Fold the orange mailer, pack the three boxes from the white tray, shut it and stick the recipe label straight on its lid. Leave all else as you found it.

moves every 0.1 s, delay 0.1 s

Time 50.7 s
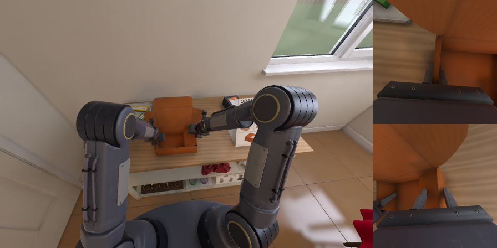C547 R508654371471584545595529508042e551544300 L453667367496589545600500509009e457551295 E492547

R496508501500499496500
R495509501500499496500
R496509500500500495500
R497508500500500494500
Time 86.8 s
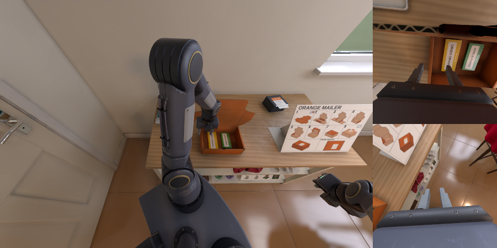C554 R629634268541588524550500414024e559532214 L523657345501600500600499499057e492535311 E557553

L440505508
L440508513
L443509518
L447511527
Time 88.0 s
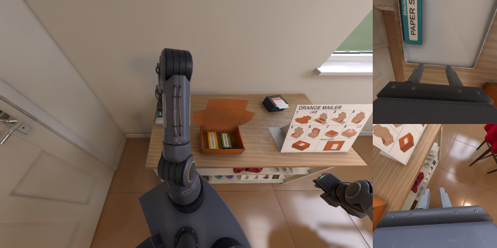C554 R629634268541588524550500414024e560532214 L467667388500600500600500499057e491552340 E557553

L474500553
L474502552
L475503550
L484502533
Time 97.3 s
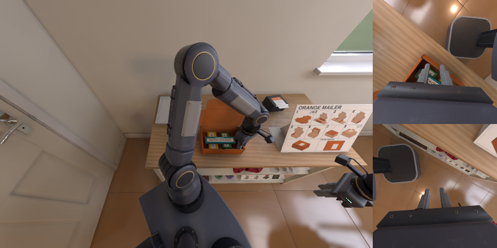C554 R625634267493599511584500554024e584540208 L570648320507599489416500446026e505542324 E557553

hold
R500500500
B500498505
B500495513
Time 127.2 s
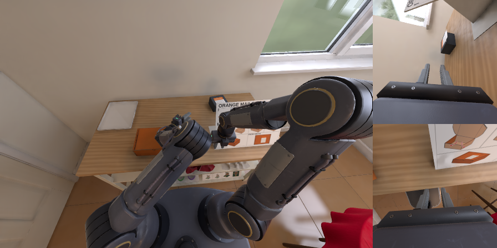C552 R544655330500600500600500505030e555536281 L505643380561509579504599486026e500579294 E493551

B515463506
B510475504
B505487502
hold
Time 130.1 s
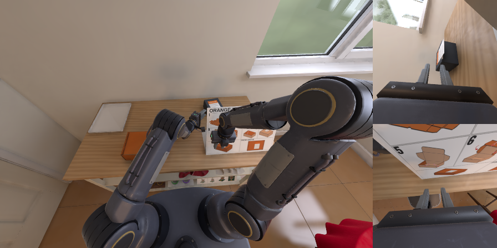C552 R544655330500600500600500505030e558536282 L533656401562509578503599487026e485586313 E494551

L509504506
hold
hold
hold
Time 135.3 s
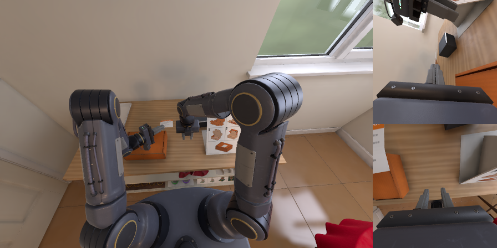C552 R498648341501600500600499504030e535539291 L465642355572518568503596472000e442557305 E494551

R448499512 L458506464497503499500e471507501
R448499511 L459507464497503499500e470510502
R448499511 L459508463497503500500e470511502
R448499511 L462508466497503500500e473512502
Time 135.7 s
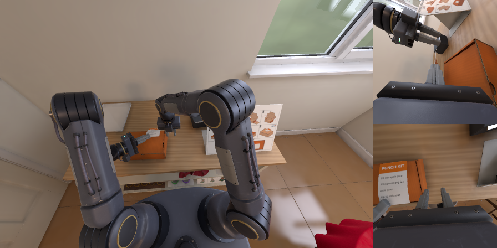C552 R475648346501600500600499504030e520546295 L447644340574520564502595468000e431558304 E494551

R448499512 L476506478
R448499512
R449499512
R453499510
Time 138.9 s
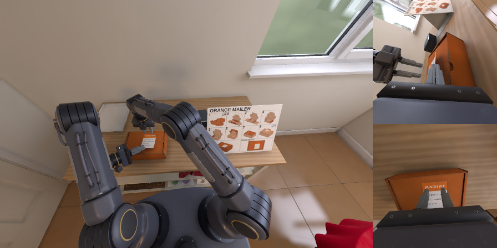C552 R443656355500600500600500504030e496569304 L440659333577523559501593462000e418572310 E494551

R502515500
R502518500
R501514499
R501512499
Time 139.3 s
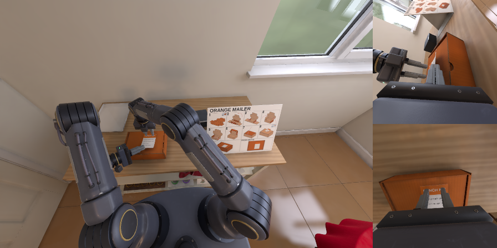C552 R443662355500600500600500504030e495571305 L440659333577523559501593462000e418572310 E494551

R501509499 L501499499500499500516
R501505499
hold
hold
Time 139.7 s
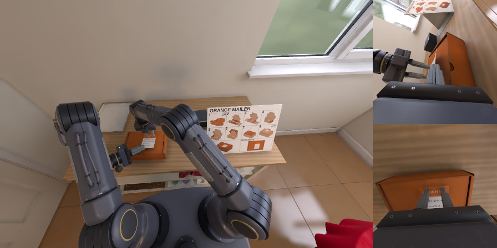C552 R443664356500600500600500504030e494572306 L439659334577523560501593462001e418572311 E494551

hold
hold
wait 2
L492499493
L483499485
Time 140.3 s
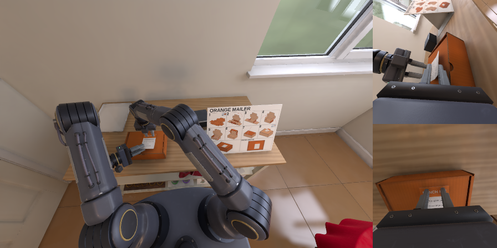C552 R443664356500600500600500504030e494572306 L439659334577523560501593462016e418572311 E494551

L479498482e480501490
L481499484e477500486
L489503490e483503492
R501505498 L497506496
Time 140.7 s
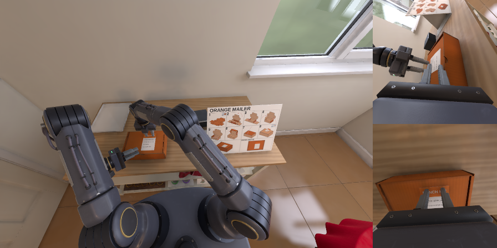C552 R443663356500600500600500504030e494572306 L431659327577523560502593462016e410572307 E494551

R502505490 L501505499
R502505482
R502506475 L501503500
R502506473
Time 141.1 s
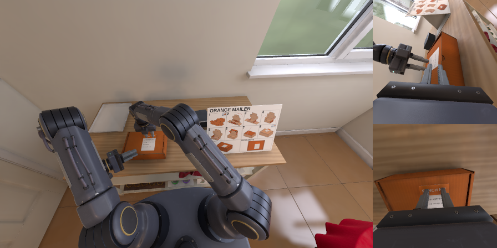C552 R443664353500600502600500503030e494570304 L430660326577522560502593463014e407574306 E494551

R502506472
R502506472
R502506472
R501506473
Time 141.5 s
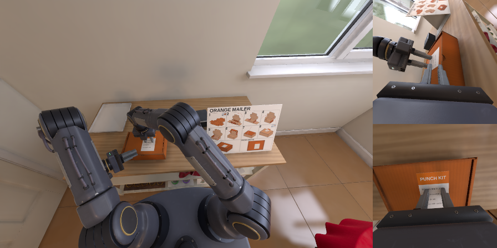C552 R443664344500600502600500503030e495565299 L430660326577522560502593463015e407574306 E494551

R502506472
R502506474
R502506481
hold
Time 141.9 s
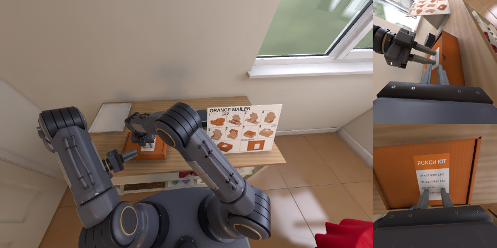C552 R444664335500600502600500503030e495561294 L430660326577522560502593463015e407574307 E494551

hold
hold
R501506488
R501506482
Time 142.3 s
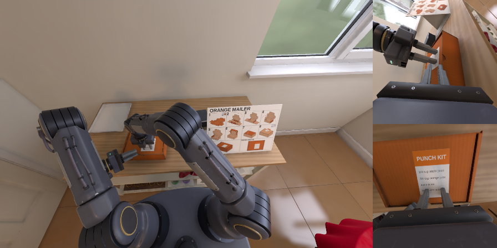C552 R444664334500600502600500504030e495561294 L430660326577522560502593463015e407574307 E494551

R502506484
hold
R502505494
hold
hold
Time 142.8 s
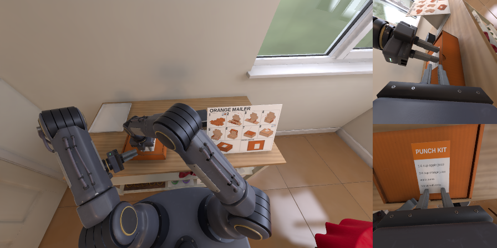C552 R444664331500600502600500504030e495560292 L430660326577522560502593463015e407574307 E494551

hold
R502495499 L499491498
R504484504498500500530 L494479496498500501500
R513474510 L480471494495500501500
R525470512 L467469494490501500540
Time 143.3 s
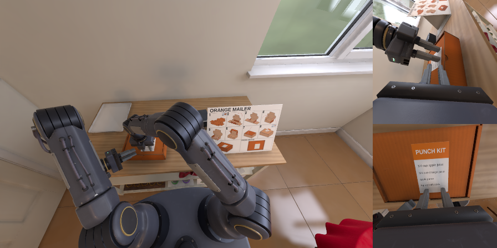C552 R444662331500600500600500504030e497558292 L429656325577523560502592462016e409569304 E494551

R533471512 L460472498487501500540e505480485
R538471512 L458474501486500500540e501484484
R540471513 L457475503486500499540e495487481
R539471512 L459477503487500499537e491492483
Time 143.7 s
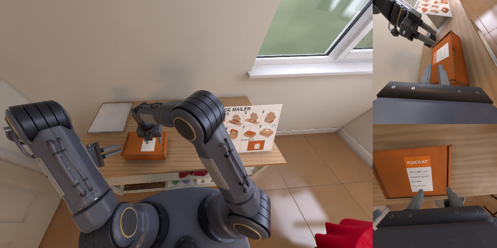C552 R457649337500600500600500504060e508550292 L412644325577534554501584446023e410559295 E494551

R538470512 L474485502492500500500e494496490
R535473511
R523484507 L501500500
R509494502
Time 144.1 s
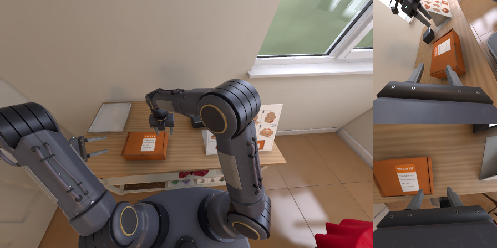C552 R473637342500600500600500504060e521543291 L401638326577540549501577436060e408556290 E494551

L501500499500500500500
L501499499
R501499499
hold
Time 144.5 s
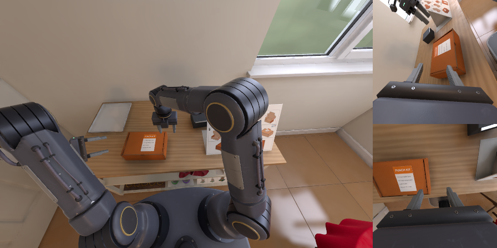C552 R475635343500600500600500504060e523542291 L401638326577540549502577436060e408556290 E494551

R505499498 L505499501501500501516
R525500493 L521499509507503507500
R547501488e529486486 L538499518514506513500
R558502484 L548498522517507516500
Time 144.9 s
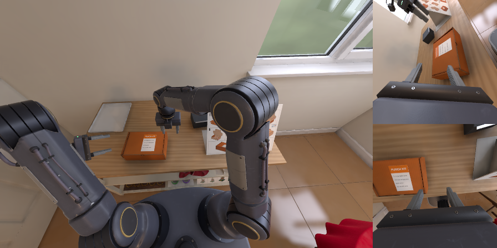C552 R482635341500600500600500504060e526541290 L407638329576541550494581441071e410554289 E494551

R557502483 L547498523517506516500
R558503484 L546499523517506517500
R557504486 L546499523517507517500e523485491
R557508488 L546498523517507516500e522488493
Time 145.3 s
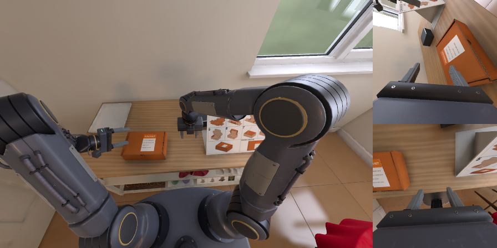C552 R506637335500600500600500504060e542535282 L426637339571546554469588465076e420546284 E494551

R557512489 L547498523517507516500e520490494
R555514491 L545499522517506516500e518493496
R555516492 L545500522517506516500e519495501
R556517492 L546504522517507516500e521499507
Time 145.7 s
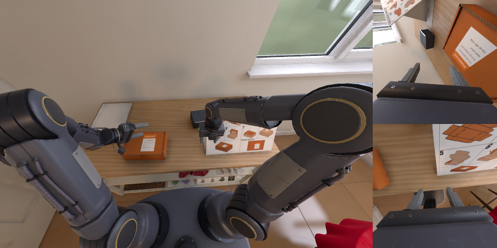C552 R530642331500600500600501504060e556534277 L446637349565548559445583492076e428542282 E494551

R553516492 L546508522517507516500e523503513
R533510495 L545512521517506516500e527507519
R511503497 L544515520516506515500e533510523
L543517519516506515500e538514525
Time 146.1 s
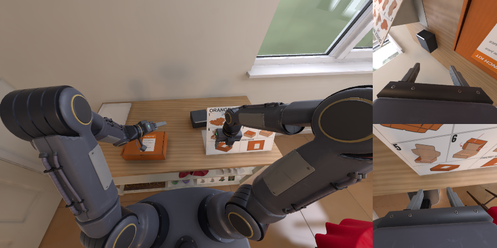C552 R548648328499600500600501504060e563534274 L465642359560548564427567518076e438543287 E493551

L544518519517507515500e544518524
L543518519517506515500e549520521
L543518519516506515500e552523518
L545518520517506515500
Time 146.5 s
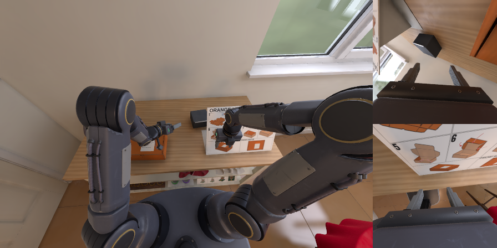C552 R548648328500600500600500504060e563534274 L485650368556545570418542539076e457550297 E494551

L543518520517506515500
L543518519517507515500
L542519519516506514500
L533523519511504510500
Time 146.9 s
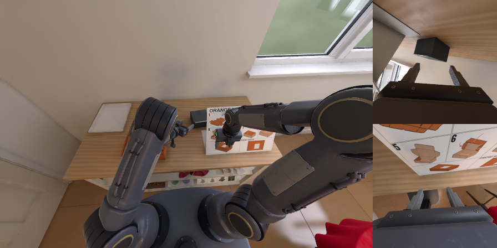C552 R548648328500600500600500504060e563534274 L503658376553540575416511554076e480562301 E494551

L525527519507502506500
L518531519e526541508
L514530517e521541508
L507519511e510525506
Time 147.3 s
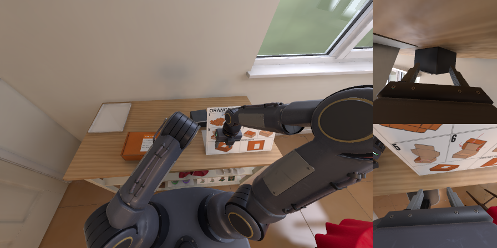C552 R548648328500600500600500504060e563534274 L514671384552538576417500556076e494578303 E494551

L501506505e503510503
R499499499
L500499499500501500500
hold
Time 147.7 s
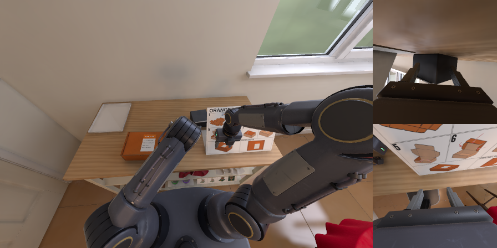C552 R548648328500600500600500504060e563534274 L515674387552538577417500556076e497584304 E494551

hold
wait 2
R498500499 L498499499
R497500499 L497499499
hold
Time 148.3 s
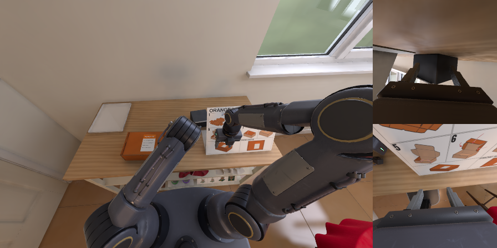C552 R547648328500600500600500504060e563534274 L515674387553538576418500557076e497584305 E494551

hold
hold
L503501503
L506503508
L506505509
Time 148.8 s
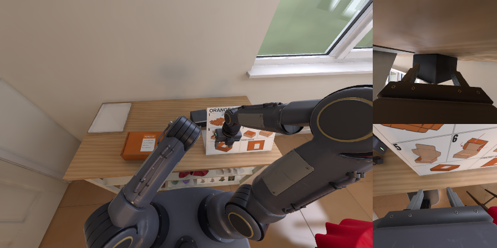C552 R547648328500600500600500504060e563534275 L516674387553538576418500557076e497584305 E494551

L507504510
L516502519500500500500
L526501528500500499500
L530499531500500499497
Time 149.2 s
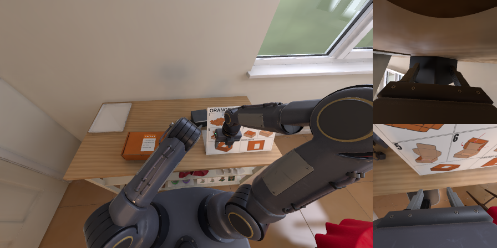C551 R547648328500600500600500504060e563534275 L519676393551538577417500556078e498588307 E494551

L529498531500500500500
L529497530501500500500
R500499499 L529497530501499500500
L528497531
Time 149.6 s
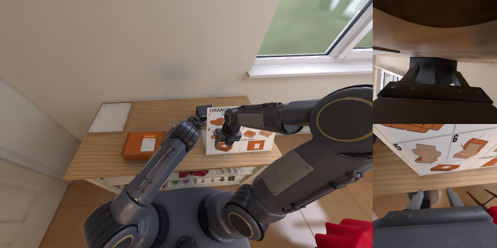C552 R547648328500600500600500504060e563534275 L530677405550538577416500555077e498595309 E494551

L529497531501500499500
L527497530501500499500
L526497527
L517497518501500500500
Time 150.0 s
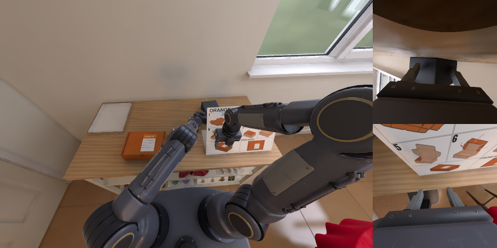C552 R547648328500600500600500504060e563534275 L541677418549538578415500553077e496606313 E494551

L507497507
L502497501
hold
hold
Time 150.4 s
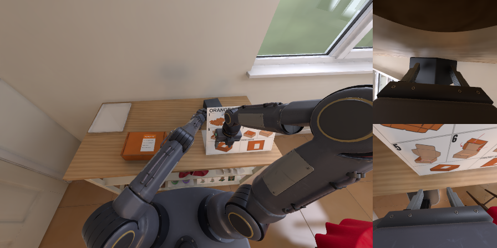C552 R547648328500600500600500504060e563534275 L544677423548538579415499553076e493612315 E494551

L495492489
L488487478
L483487473e510464486
L487491481
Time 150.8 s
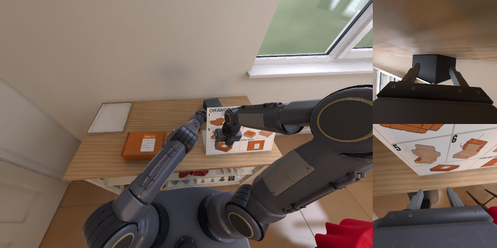C552 R547648328500600500600500504060e563534274 L541674417549538579415499553075e496605311 E494551

hold
hold
L486485490
L472471481
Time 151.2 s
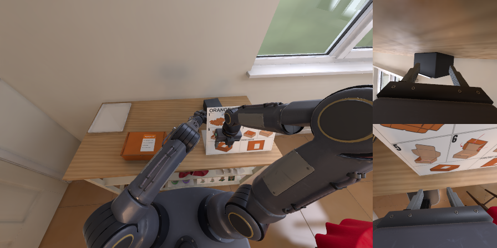C552 R547648328500600500600500504060e563534274 L539672413549538579415499553075e498599309 E494551

L467463477500500499500
L467464478
L469462479
L470462479
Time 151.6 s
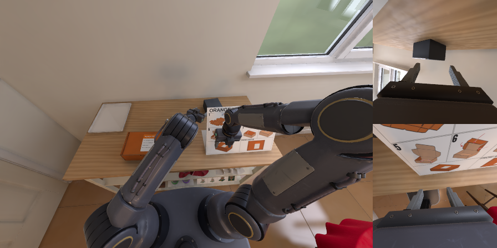C552 R547648328500600500600500504060e563534274 L525657404549537579415500553075e494581305 E494551

L470461478
L472463480
L482476488
L492490494e490490497
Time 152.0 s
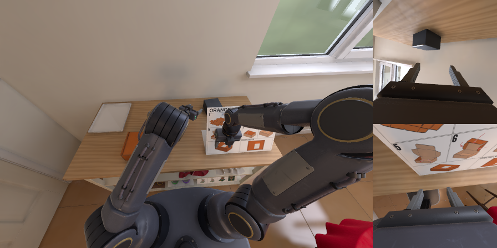C552 R547648328500600500600500504060e563534274 L514642396549537579415500553075e487564298 E493551

hold
hold
L499498499
hold
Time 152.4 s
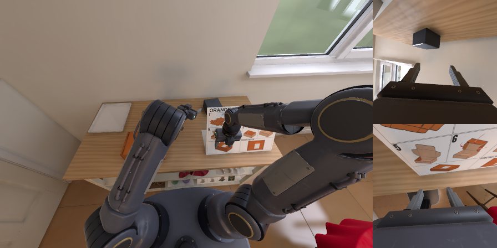C552 R547648328500600500600500504060e563534274 L513641396549537579415500553075e484561297 E494551

hold
hold
hold
hold
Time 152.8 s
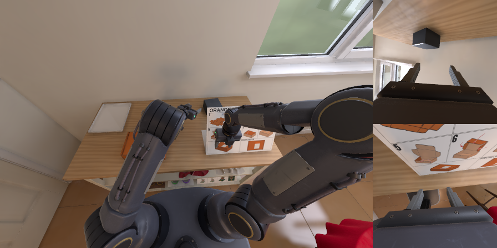C552 R547648328500600500600500504060e563534274 L513641396549537579415500553075e484561297 E494551

hold
hold
hold
hold
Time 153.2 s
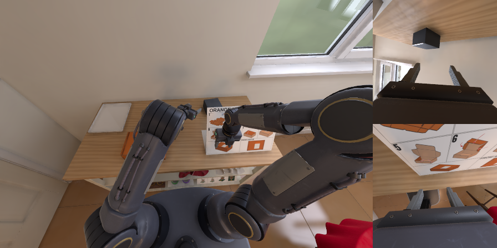C552 R547648328500600500600500504060e563534274 L513641396549537579415500553075e484561297 E494551

done
